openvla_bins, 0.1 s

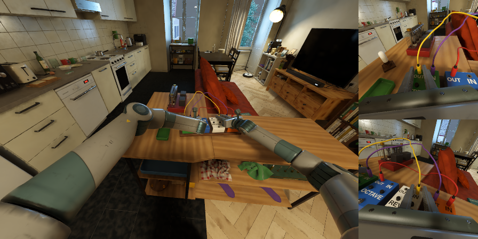R 302 -24 902, -30 -27 92, 95 -20 25, 28. L 38 -13 892, -27 -20 94, 95 -19 24, 28. Base. Head 0 38. Camera 634, 0 -78 -62

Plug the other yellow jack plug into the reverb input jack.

129 129 125 128 128 128 56 130 129 125 128 128 128 56 128 128 128 128 128
